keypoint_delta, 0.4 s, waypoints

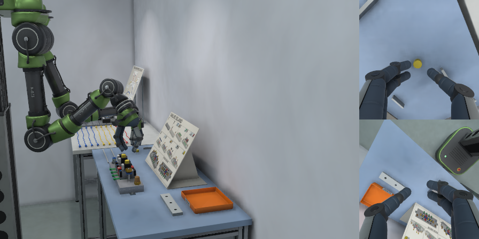R -195 411 1426, 0 100 0, -88 0 47, 29, tips 0 -24 146, 12 22 146, -12 23 147. L -246 606 2175, 0 100 0, 39 0 92, 30, tips 0 24 145, 12 -23 147, -12 -23 147. Base. Camera 1453, 0 21 98, 100 0 0

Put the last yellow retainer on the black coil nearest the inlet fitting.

R500500500505500498497500502t500500500i500500500m500500500 L499531500498499495501499504i500499500m500500500 B500500500
